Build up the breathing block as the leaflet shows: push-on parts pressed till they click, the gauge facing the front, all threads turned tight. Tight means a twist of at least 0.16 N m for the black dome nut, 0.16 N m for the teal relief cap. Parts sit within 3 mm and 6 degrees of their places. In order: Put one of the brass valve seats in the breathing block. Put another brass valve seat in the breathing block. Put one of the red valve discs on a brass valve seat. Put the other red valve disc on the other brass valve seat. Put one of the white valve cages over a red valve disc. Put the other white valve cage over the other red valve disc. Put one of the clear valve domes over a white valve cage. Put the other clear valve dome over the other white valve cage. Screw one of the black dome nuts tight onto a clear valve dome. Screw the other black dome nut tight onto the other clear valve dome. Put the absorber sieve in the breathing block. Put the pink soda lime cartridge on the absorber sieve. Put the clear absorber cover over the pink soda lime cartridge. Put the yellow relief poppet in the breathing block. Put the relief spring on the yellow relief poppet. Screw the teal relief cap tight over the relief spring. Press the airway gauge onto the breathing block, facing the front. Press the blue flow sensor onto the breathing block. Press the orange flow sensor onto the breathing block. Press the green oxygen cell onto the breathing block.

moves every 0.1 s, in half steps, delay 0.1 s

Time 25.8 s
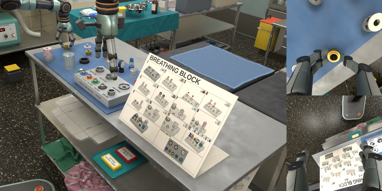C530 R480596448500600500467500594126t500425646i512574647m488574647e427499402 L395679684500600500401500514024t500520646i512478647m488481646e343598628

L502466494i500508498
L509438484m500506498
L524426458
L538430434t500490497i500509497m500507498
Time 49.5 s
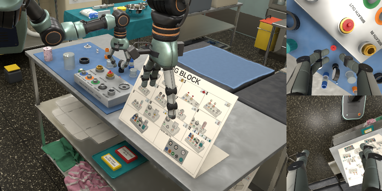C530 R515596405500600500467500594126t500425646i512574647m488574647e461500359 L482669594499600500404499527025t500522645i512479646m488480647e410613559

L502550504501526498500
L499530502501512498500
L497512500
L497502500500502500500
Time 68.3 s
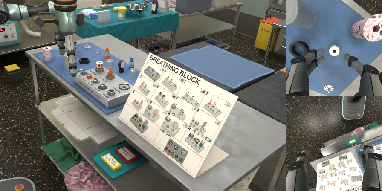C530 R452596450500600500467500594126t500425646i512574647m488574647e399499404 L402673651500600499408500539049t500534645i512467647m488467647e332612613

L498502499
hold
hold
hold
hold
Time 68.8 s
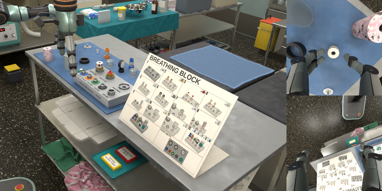C530 R452596450500600500467500594126t500425646i512574647m488574647e399500404 L402675651500600500408500539049t500534645i512467647m488467647e332613613

L499498497
hold
hold
hold
L499508497t500495500i500505500m500505500
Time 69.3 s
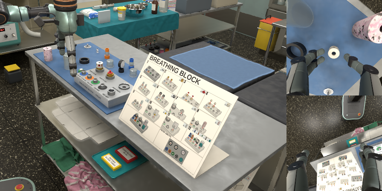C530 R452596450500600500467500594126t500425646i512574647m488574647e399499404 L402675651500600500408500539049t500534645i512467647m488467647e332613613

L498518496
L499518497t500495500i500505500m500505500
L498514499t500495500i500505500m500505500
Lt500495500i500505500m500505500
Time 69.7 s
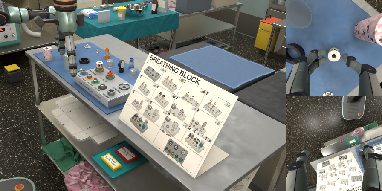C530 R452596450500600500467500594126t500425646i512574647m488574647e399499404 L402678650500600500408500539038t500528645i512473647m488473647e333613612

Lt500495500i500505500m500505500
Lt500495500i500505500m500505500
Lt500495500i500505500m500505500
Lt500495500i500505500m500505500
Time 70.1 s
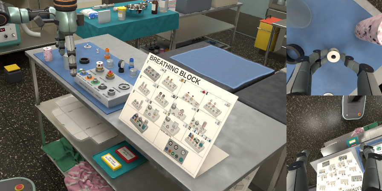C530 R452596450500600500467500594126t500425646i512574647m488574647e399499404 L402679650500600500408500539027t500522646i512478647m488478647e333613612

Lt500501500i500505500m500501500
Lt500497499i500502499m500503499
Lt500492497i500504498m500506498
L497494501t500490497i500504498
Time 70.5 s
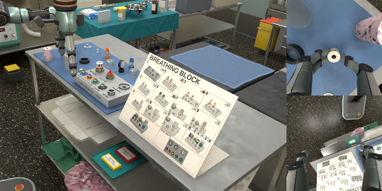C530 R452596450500600500467500594126t500425646i512574647m488574647e399499404 L402679650500600500408500539025t500522646i512481647m488479647e333613612

L497468501
L498442499i500505498m500506498
L498426499m500507498
L497432498i500505499
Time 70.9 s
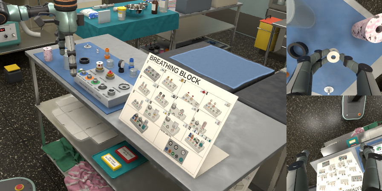C530 R452596450500600500467500594126t500425646i512574647m488574647e399499404 L402669650500600500408500539024t500521645i512481646m488479647e331612614

L497456501t500492497
L497484501500500500500t500491497
Lm500508498
Li500505498
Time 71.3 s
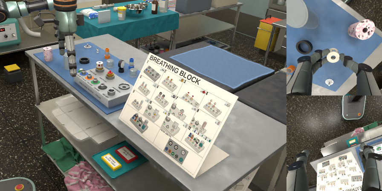C530 R452596450500600500467500594126t500425646i512574647m488574647e399499404 L402663650500600500408500539023t500520645i512481646m488479647e330611616

hold
L498498499t500491497i500506498 B503496500
B509488500
Lt500490497m500509497 B515478500
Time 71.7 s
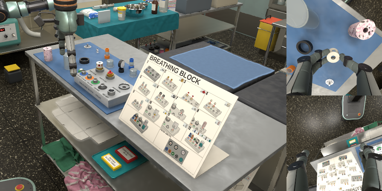C530 R453595449500600500467500594126t500425646i512574647m488574647e401499403 L403663650500600500408500539023t500520645i512481646m488479647e332611615

B521470501
B527462501
B531456500
B534451500
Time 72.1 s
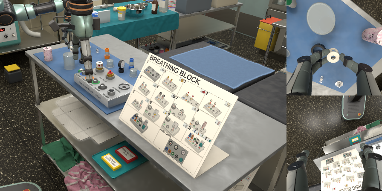C530 R469596438500600500467500594126t500425646i512574647m488574647e417500392 L419663638500600500408500539023t500520645i512481646m488479646e348611604

B536448501
B539445501
B540444500
B539445500
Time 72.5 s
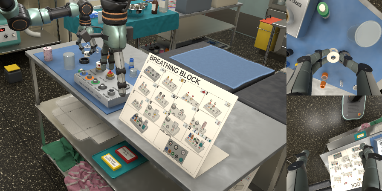C530 R492596422500600500467500594126t500425646i512574647m488574647e439499376 L441663622500600500408500538023t500520645i512481646m488479646e370611588

B538446501
B536449501
B533453500
B528460500
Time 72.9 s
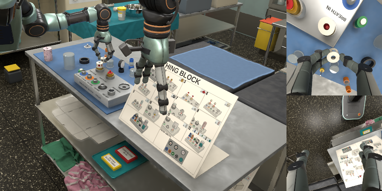C530 R513596408499600500466500594126t500425646i512574647m488574647e457500363 L461663608500600500408500538023t500520645i512481646m488479646e387611575

B524466500
B519473500
B513482500
B507490501
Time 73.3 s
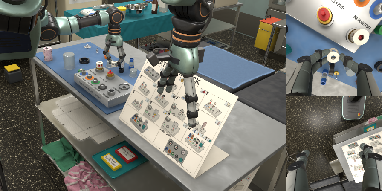C530 R527596397499600500466500594126t500425646i512574647m488574647e473500351 L476663598500600500408500538023t500520645i512481646m488479646e403611564

hold
hold
hold
hold
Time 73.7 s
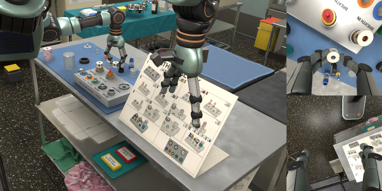C530 R527595398500600500466500594126t500425646i512574647m488574647e474500351 L475663598500600500408500538023t500520645i512481646m488479646e404611563

hold
L502494497
L497472490
L492450480
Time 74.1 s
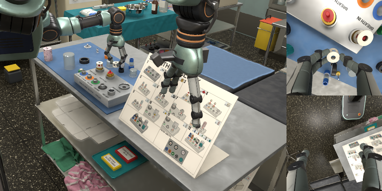C530 R528596398500600500466500594126t500425646i512574647m488574647e474499351 L476661597500600500408500538023t500520645i512481646m488479646e404610564

L486444451
L482452424
L480470410
L484492415
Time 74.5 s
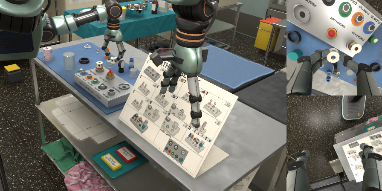C530 R527596398500600500466500594126t500425646i512574647m488574647e474499351 L473652584500600501408500538023t500520645i512481646m488479646e399613561

L488512440499502502500
L493524465
L496518488
hold
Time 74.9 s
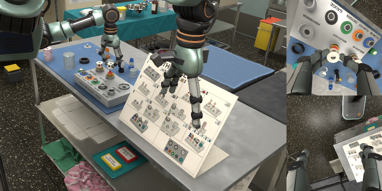C530 R527596397500600500466500594126t500425646i512574647m488574647e474499351 L471655575499600500408499539023t500520645i512481646m488479646e397617555

L497500500
hold
hold
L496504499509500501500
L493510500517500504500
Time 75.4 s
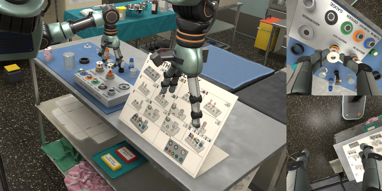C530 R527596398500600500466500594126t500425646i512574647m488574647e474499351 L471656575499600501408499539023t500520645i512481646m488479646e397617553

L494514498
L496514499504500501500
L497518500
L497520500
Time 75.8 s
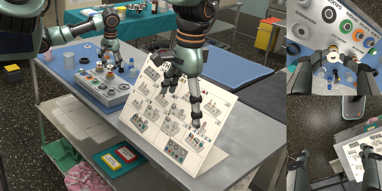C530 R527596397500600500466500594126t500425646i512574647m488574647e474499351 L470659575498600508408495539023t500520645i512481646m488479646e397620549

L497516500
L499508502
hold
hold
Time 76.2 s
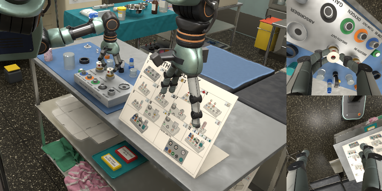C530 R527596398500600500466500594126t500425646i512574647m488574647e474499351 L470662575498600508408495539023t500520645i512481646m488479646e397620549

hold
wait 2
L494500501
hold
hold
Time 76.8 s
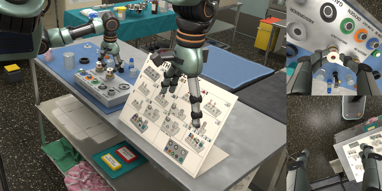C530 R527596398500600500466500594126t500425646i512574647m488574647e474499351 L470662575498600508408495539023t500520645i512481646m488479646e397620549

hold
Lt500495498i500503499m500505498
Lt500501500i500501500m500501500
Lt500502500i500498500m500499500
Lt500503500i500497500m500497500
Lt500503500i500495500m500496500
